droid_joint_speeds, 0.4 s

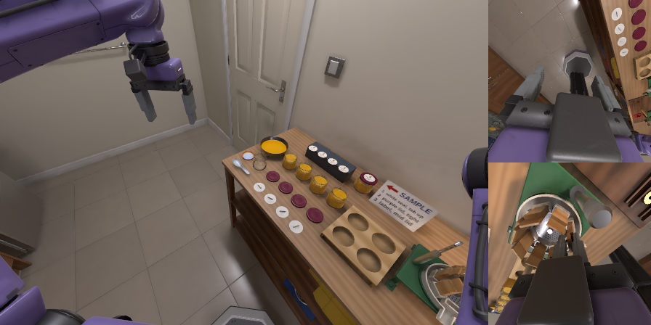R joints 120 13 -67 111 86 -63 0, 240 -605 136, 0 0 -100, -100 8 0, 16. L joints 151 34 49 82 -1 -123 75, 494 228 482, 0 0 -100, 0 -100 0, 94. Torso joints 810. Base. Camera 131 10 708, 70 8 -71, 11 -99 0

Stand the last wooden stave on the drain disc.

[0.14, -0.10, -0.26, 0.06, -0.09, -0.23, 0.14, 0.77, 0.00, 0.01, 0.00, 0.01, -0.01, 0.00, 0.00, 0.00, 0.001, 0.000, 0.000, 0.000]
